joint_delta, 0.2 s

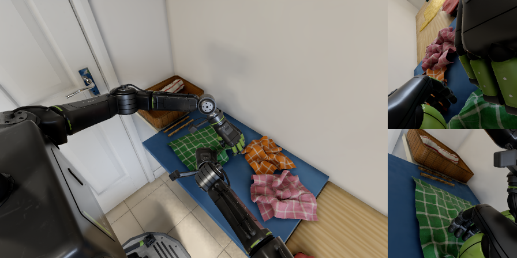R joints 58 30 -86 109 27 -44 43, 442 49 29, 16 19 -97, 61 75 25, 42, tips 15 18 124, 21 75 125, 4 75 125, -13 76 122, -27 77 110. L joints 69 22 -79 67 93 -52 -57, 577 27 33, 21 1 -98, -4 100 0, 43, tips 15 -18 125, 21 -76 125, 4 -76 125, -13 -77 122, -28 -78 109. Torso joints 411. Base. Camera 162 -265 669, 44 54 -72, 75 -66 -4

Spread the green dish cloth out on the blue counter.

R491499499494492506500501t500499500i500500500m500500500r500500500l500500500 L492497501492499504492501t500499500i500500500m500500500l500500500 B500500500
